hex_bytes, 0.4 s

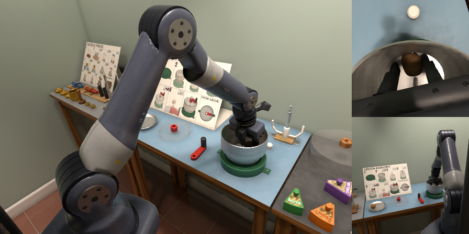R 210 552 653, 19 97 16, 66 0 -75, 44. Base. Camera 1390, -6 53 85, 99 11 0

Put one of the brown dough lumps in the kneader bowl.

8407FD6398147F87C999D800800800
